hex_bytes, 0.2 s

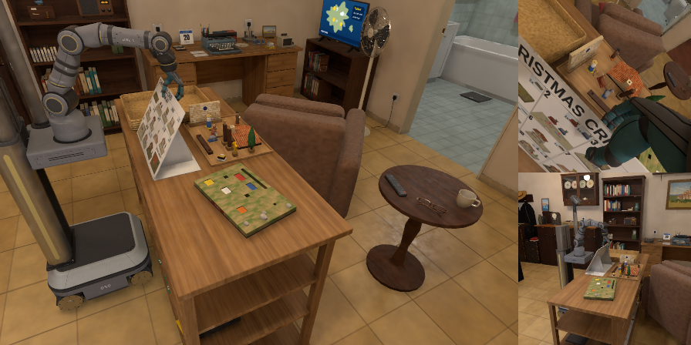R -349 504 1229, -44 88 -21, 79 48 38, 32, tips 13 17 105, 18 62 106, 4 61 105. Base. Camera 752, 2 58 82, 100 -4 0

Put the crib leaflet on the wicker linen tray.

804800808800800800B448008008008007F3800800800800800800800
